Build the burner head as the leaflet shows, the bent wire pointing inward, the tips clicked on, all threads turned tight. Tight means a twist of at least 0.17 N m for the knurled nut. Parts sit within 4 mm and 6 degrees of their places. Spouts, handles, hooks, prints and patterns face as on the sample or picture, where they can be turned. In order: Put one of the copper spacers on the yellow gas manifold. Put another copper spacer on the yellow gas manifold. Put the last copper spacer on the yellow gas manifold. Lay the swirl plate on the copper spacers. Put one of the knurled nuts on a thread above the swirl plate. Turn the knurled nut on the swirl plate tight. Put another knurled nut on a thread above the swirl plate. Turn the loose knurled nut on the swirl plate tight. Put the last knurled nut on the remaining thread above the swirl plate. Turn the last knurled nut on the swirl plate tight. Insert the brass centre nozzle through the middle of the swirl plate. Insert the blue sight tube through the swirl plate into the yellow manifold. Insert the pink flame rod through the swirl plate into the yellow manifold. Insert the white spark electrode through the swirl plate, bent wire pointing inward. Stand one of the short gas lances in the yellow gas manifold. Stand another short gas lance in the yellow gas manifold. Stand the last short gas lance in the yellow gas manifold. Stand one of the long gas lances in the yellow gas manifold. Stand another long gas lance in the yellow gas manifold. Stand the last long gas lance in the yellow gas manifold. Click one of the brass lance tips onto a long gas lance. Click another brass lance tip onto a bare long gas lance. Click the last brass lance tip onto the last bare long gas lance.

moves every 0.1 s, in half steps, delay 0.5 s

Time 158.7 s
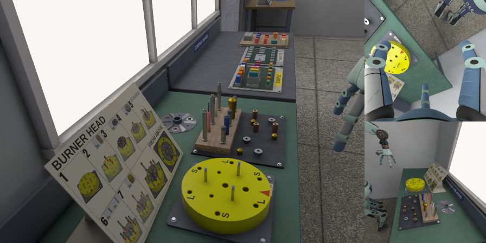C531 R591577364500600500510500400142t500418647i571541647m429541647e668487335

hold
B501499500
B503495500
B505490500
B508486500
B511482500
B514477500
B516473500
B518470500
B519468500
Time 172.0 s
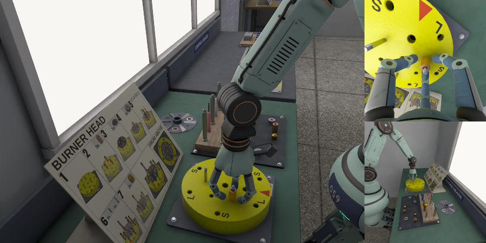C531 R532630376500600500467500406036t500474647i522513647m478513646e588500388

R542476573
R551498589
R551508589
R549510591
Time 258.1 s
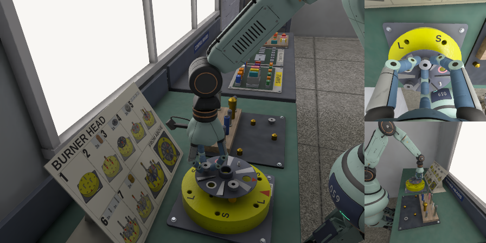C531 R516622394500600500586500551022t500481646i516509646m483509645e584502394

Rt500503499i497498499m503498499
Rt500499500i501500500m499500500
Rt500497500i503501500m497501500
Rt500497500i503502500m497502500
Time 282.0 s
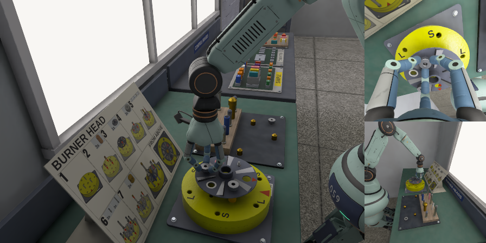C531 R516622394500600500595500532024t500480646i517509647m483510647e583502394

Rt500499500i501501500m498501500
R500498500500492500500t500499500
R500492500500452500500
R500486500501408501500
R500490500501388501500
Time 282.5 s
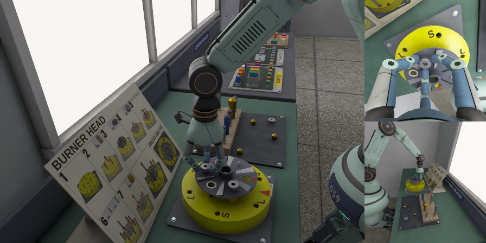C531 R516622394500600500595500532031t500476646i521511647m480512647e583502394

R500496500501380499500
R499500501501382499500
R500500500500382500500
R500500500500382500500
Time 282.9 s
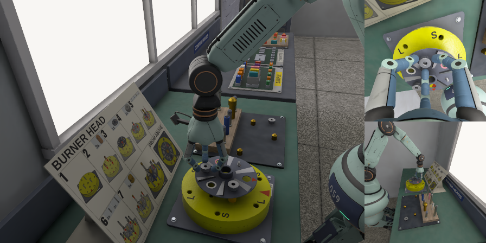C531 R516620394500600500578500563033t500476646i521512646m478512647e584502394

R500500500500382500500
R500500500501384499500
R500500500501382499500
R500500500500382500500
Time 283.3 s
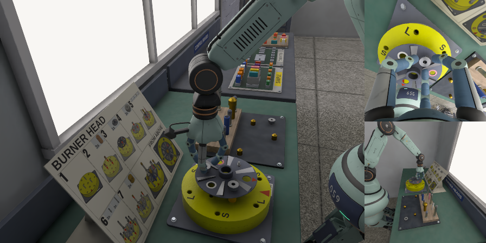C531 R516620394500600500500500600033t500476646i521512647m478512647e585502394

R500500500500384500500
R500500500501382499500
R500500500501382499500
R500500500500382500500
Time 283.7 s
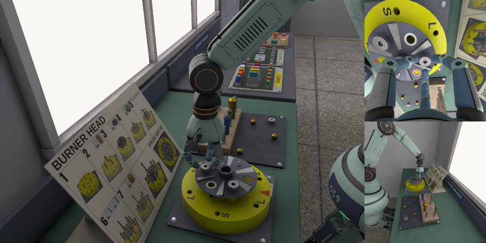C531 R516620394500600500422500563033t500476646i521512647m478512647e585502394

R500500500500382500500
R500500500501382499500
R500500500501384499500
R500500500500382500500
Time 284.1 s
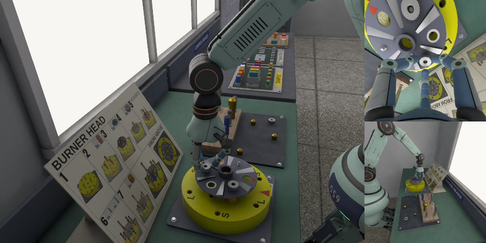C531 R516620394500600500402500480033t500476646i521512647m478512647e585502394

R500500500500380500500
R500500500501384499500
R500500500501384499500
R500502500500384500500
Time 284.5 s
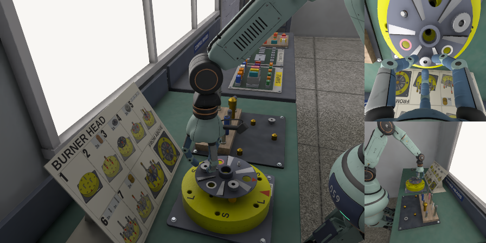C531 R516620394500600500464500407033t500476646i521512647m478512647e585502394

R500506500500380500500
R500510500500380500500
R500510500500390500500
R500506500500432500500
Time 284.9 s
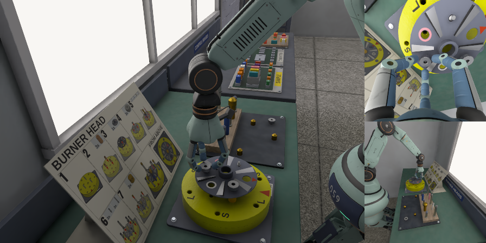C531 R516620394500600500538500408033t500476646i521512647m478512647e584502394

R500502500500476500500
hold
hold
Rt500504500i496498500m505497500
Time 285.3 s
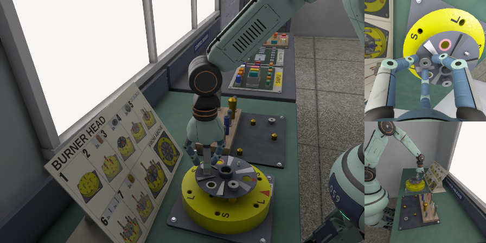C531 R516622394500600500595500470033t500476646i521512647m478512647e584502394

hold
Rt500504500i496498500
Rt500504500i496498500m505497500
Rt500504500i496498500m501500499
Rt500501500i498499499m503498499
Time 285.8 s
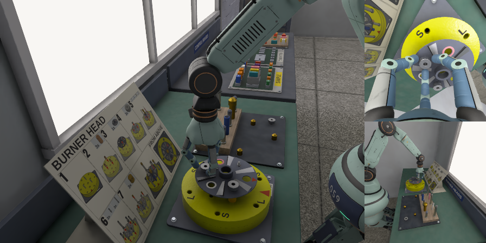C531 R516622394500600500598500480032t500476646i521512647m479512647e583502394

Rt500505498i492496496m509495496
Rt500508496i488493493m514492493
R500500500500506500500t500507497i490494495m511494495
R500500500500544500500
R500500500500582500500t500506497i491495496
R500500500500600500500t500507497i490495495
R500500500500602500500t500508496i488494494m512493494
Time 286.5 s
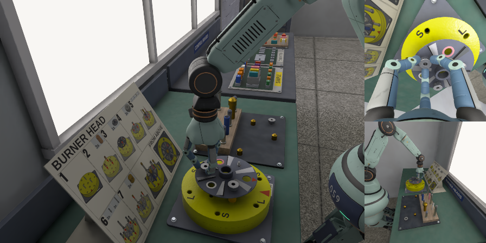C531 R516622394500600500598500480023t500481647i517510647m483510647e583502394

R500500500500606500500t500509496i487494494m513492493
R500500500500604500500i486493493m514491492
R500500500500604500500t500509496
R500500500500604500500m513492493
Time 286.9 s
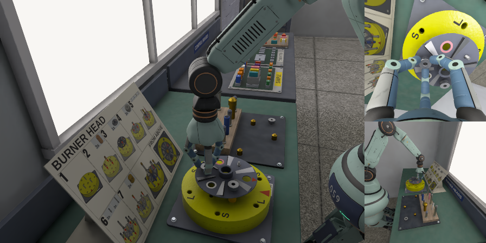C531 R516622394500600500582500443022t500481646i517509646m484510647e583502394

R500500500500604500500
R500500500500602500500
R500500500500602500500
R500500500499604501500
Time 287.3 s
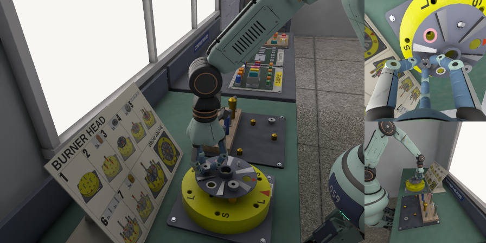C531 R516622394500600500518500402022t500481646i517509646m484509646e583502394

R500500500499604501500t500506498i490497496m508493496
R500500500500602500500t500507497i489496495m510493495
R500500500500602500500t500508496i487495494m511492494
R500500500500598500500t500510495i486494493m513491493
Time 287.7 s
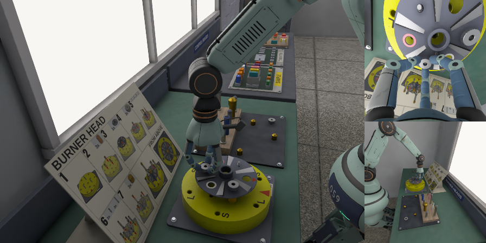C531 R516622394500600500435500424022t500481646i517509646m484510646e583502394

R500500500500562500500t500506497i490497496m509494496
R500500500500522500500m508493496
Rt500507497i488497495m509491495
Rt500509496i486497494m510490494
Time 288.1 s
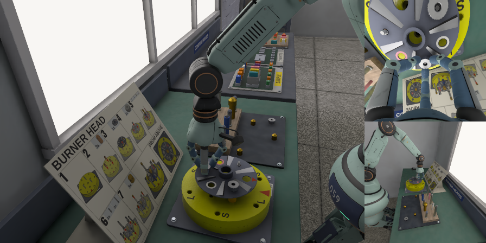C531 R516622394500600500402500480022t500481646i517509646m484510647e583502394

Rt500513494i481494490m515487490
Rt500522488i470488481m526481481
R500500500500504500500t500529482i463483471m533477471
R500498500500518500500m533477471
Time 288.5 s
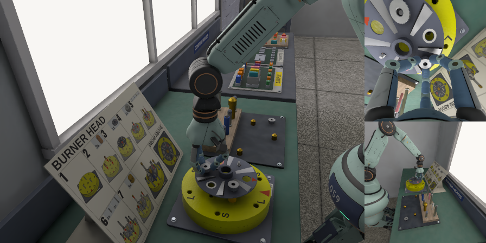C531 R516622394500600500402500518022t500481646i517508646m484511647e583502394

R500498500500530500500
R500498500500522500500m533476471
Ri463485472
hold
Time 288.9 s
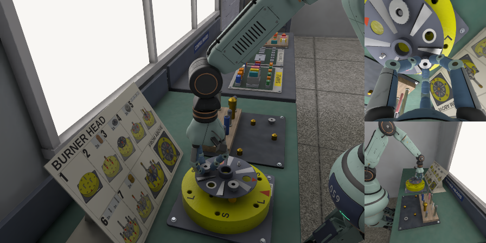C531 R516622394500600500402500518021t500482646i517508646m485510646e583502394

R500498500500502500500
Rm532475471
hold
Ri462486471m531474471
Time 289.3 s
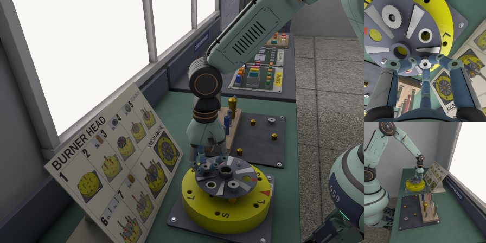C531 R516622394500600500405500532020t500482645i517507646m486511646e583502394

hold
hold
R500496500
hold
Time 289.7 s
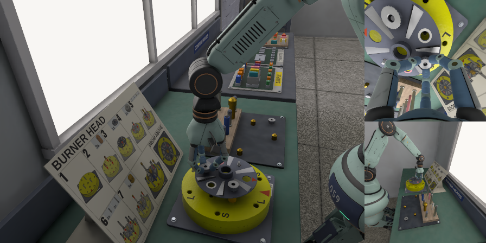C531 R516622394500600500406500533020t500482645i517507646m486511646e583502394

hold
R501496501500518500500
R501496501500532500500i462487472m532474471
R500496500500524500500
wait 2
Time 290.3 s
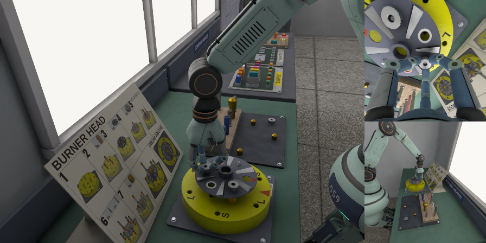C531 R516622394500600500406500533020t500482645i516507646m485510646e583502394

hold
hold
hold
R501494501
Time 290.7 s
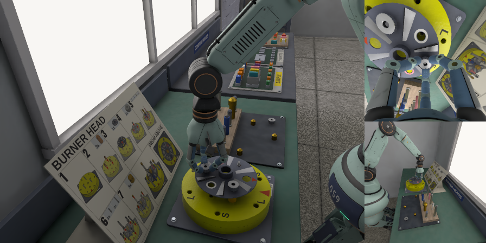C531 R516622394500600500412500547020t500482645i516507646m485510646e583502394

hold
Ri461488471m532474471
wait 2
R500494500500520500500
R500494500500534500500
R501494501499526501500
hold
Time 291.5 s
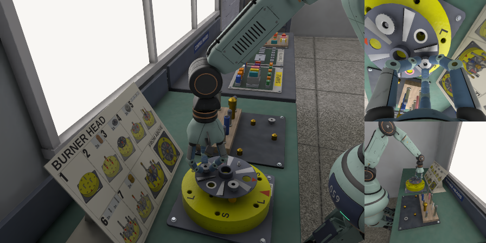C531 R516622394500600500411500547020t500482645i516508646m484509646e583502394

hold
R500494500500518500500
R500494500500534500500
R500494500500526500500
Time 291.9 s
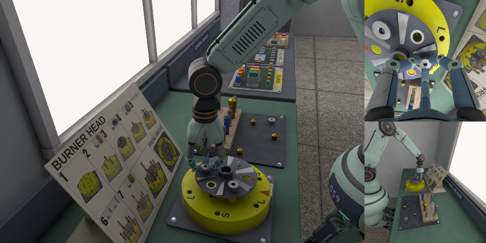C531 R516622394500600500420500560020t500482645i516508646m484509646e584502394

hold
Rt501528483i461488471m531473471
hold
Rt501522488i469487479m527481479
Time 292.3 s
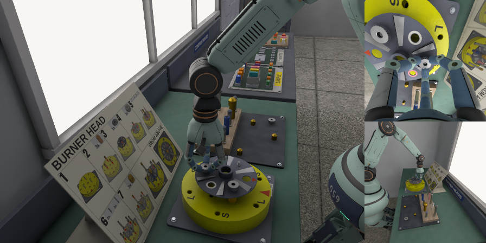C531 R516622394500600500429500571020t500482645i516508646m485510646e584502394

Rt500508497i488497495m509491495
Rt500499500i501501500m499500500
R500496500t500497500i502503500m497501500
Rt500496499i503503499m496502499
Rt500492500i506506500m492503500
Ri505505500
Rt500496501
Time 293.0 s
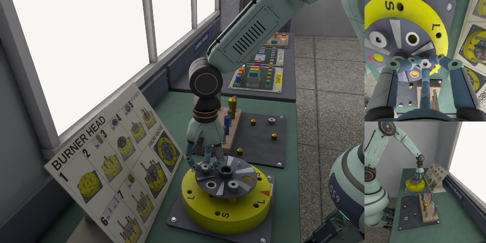C531 R516622394500600500430500572022t500481646i517507646m485510647e584502394

R501498501m498500500
R503486503500496500500
R508472509500490500500
R523468530500478500500
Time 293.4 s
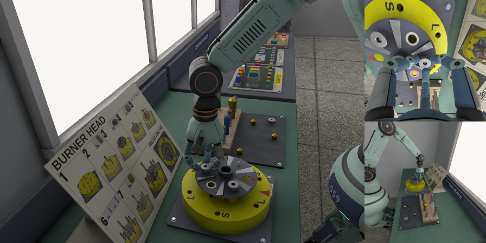C531 R516621394500600500431500572034t500474646i522511646m479513646e584502394

R541470555501468499500
R553480571501462499500
R561492580500456500500
R564504583500456500500
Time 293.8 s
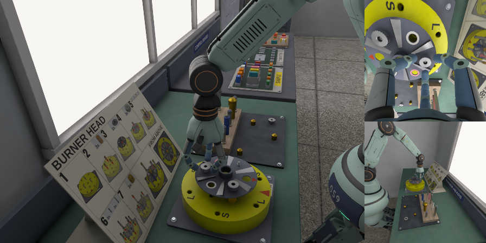C531 R517619395500600500429500570040t500472646i524514646m476514647e586501395

R561508583501456499500
R561512583501456499500
R561514583501456499500
R564514583501456499500
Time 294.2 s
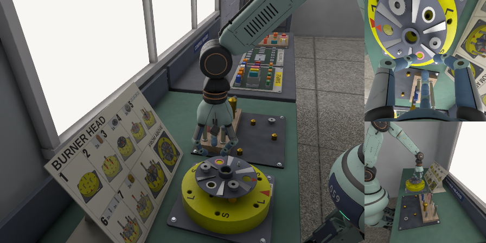C531 R526614407500600500414500551040t500472646i524514646m476514647e595496399

R561514580501456499500
R560516581501456499500
R561516583501456499500
R561516583503456497500
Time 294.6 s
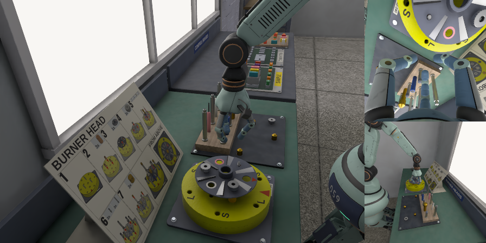C531 R540616425499600499402499520040t500472646i524514646m476514647e601493403

R561514583504456499500
R561514583501456499500
R561516583501456499500
R560520581501456499500
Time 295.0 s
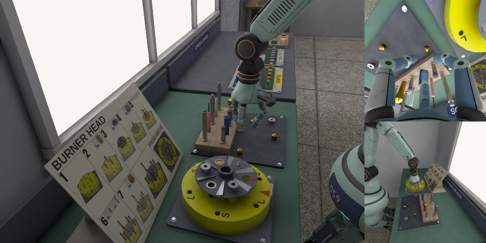C531 R555620445499600499401499483040t500472646i524514646m476514647e603493408

R557520578501458499500
R556524577501458499500
R551530572501458499500
R546538567501462499500
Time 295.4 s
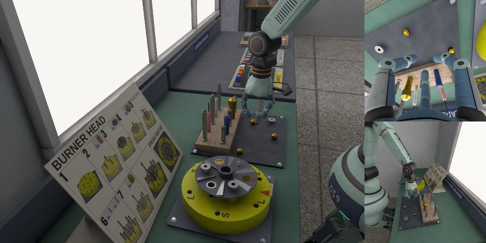C531 R567622461500600499410499456040t500472646i524514646m476514647e604494417

R539542554501466499500
R523538533503474500500
R511532514503484500500
R504518504501492499500
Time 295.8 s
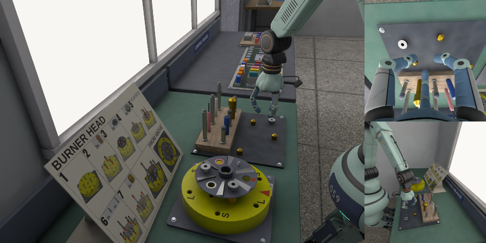C531 R580627477500600499429499430040t500472646i524514646m476514647e605498428

hold
hold
hold
hold
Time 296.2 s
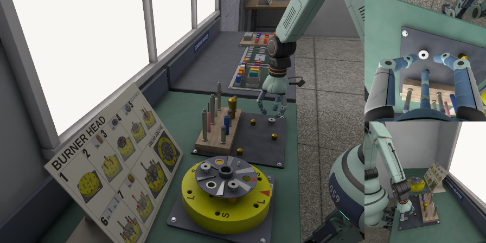C531 R587636487499600500446499416040t500472646i524514646m476514647e604503438

hold
R499504499
hold
hold
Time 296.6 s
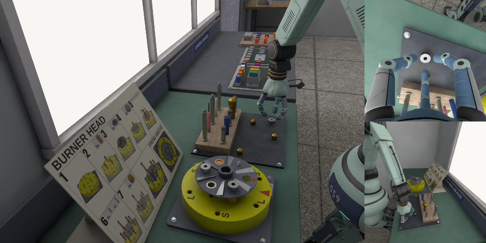C531 R588637487500600500448500415040t500472646i524514646m476514647e604503438

hold
R501514501t500498500i502501500m498501500
R500526503
R499530501m499501500
R500524500
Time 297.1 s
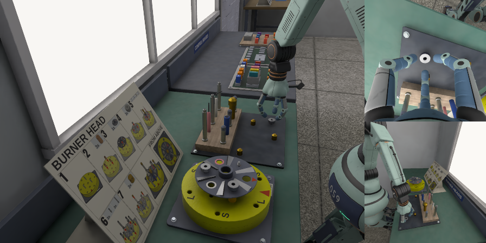C531 R587638487500600500448500415040t500472646i524514646m476514647e603503438

R501514499
hold
R500502500
hold
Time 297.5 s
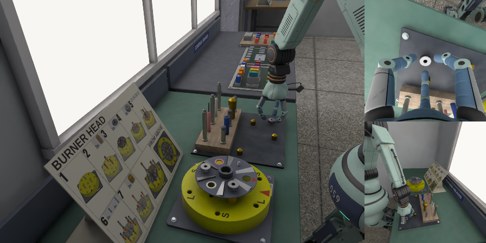C531 R587642487500600500448500415043t500471646i525515646m474514647e602506441

hold
hold
Rt500505500i497498500m505498500
hold
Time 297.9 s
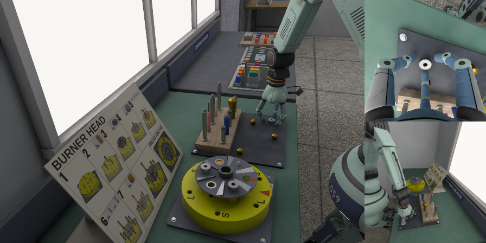C531 R588644487500600500448500415043t500470646i526515646m474515647e601507443

Ri497498500m504497500
Rt500505500i497498500m504497500
Rt500505500i497498500m504497500
Ri497498500m505497500
Rt500505500i497498500m505497500
Rt500505500i497498500m505497500
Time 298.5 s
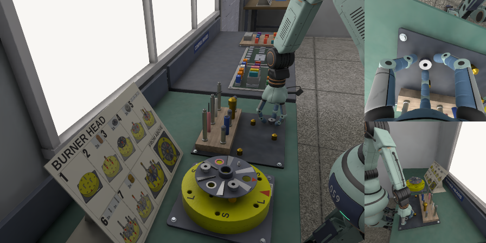C531 R588644487500600500448500415036t500475646i524514646m478513647e601507443

Rt500499500i497498500m501500499
Rt500501499i499500500m502498499
R500500500t500505497i495497497m507495496
Rt500510496i491495495m512493494
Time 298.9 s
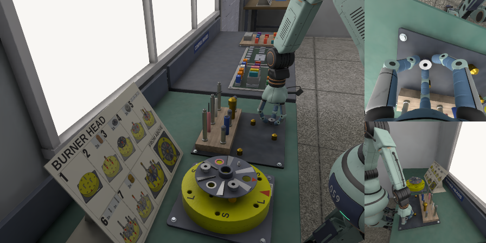C531 R588644487500600500448500415027t500479646i520512646m482510647e601507443

R500490500500498500500i491495496
R499474499500492500500t500508497m510494495
R492454486500480500500
R483436464500464500500
